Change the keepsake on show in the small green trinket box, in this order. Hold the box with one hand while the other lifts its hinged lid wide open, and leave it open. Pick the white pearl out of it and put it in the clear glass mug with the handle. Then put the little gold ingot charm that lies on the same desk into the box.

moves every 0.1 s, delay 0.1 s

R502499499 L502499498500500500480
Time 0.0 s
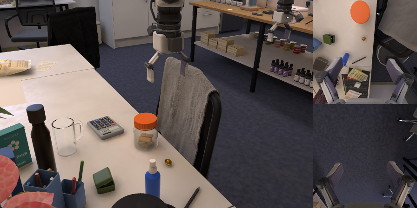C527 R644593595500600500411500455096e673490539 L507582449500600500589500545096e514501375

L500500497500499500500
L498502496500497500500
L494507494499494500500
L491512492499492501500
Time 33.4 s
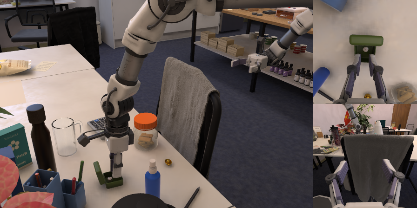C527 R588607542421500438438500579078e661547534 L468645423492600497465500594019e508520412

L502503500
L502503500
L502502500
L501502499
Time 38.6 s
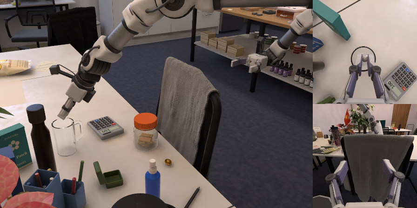C527 R588607542421500438438500579078e661546534 L424617462443582508515500599012e512523435

hold
hold
L503501499
L501505498
L498512497
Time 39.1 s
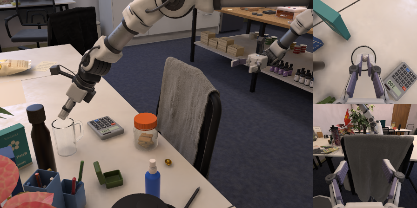C527 R588607542421500438438500579078e661546534 L424618462443582508514500599012e512523435

L497518498
L498519499
L499517500
L500511500
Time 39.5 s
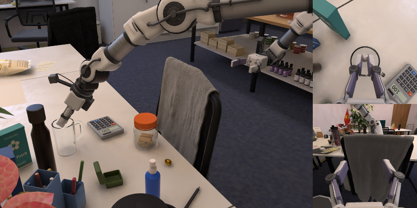C527 R588607542421500438438500579078e661546534 L422625461443582508514500599012e514534436

L502504500
hold
L503498499500501500510
L503497499500500500505
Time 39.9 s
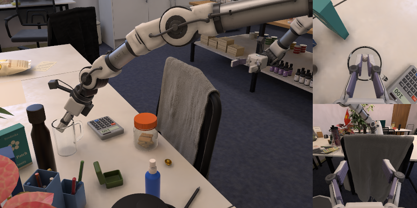C527 R588607542421500438438500579078e661546534 L421629462443582508514500599012e516541436

hold
hold
hold
hold
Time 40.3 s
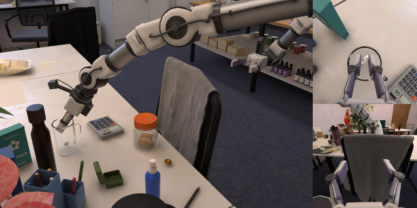C527 R588607542421500438438500579078e661546534 L421629462443582508515500599017e516542436

hold
hold
L503497499
L502497499
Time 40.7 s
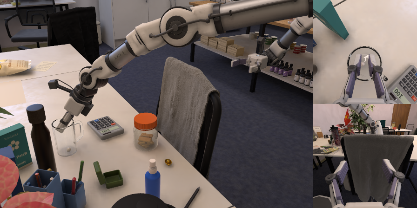C527 R588607542421500438438500579078e661546534 L421629462443582508515500599017e516541436

hold
hold
hold
L505492498
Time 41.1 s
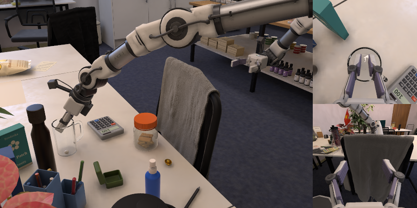C527 R588607542421500438438500579078e661546534 L421629462443582508515500599017e516542436

L507486498
L513479496500500498500
L522476494501499495500
L535480490501497490500
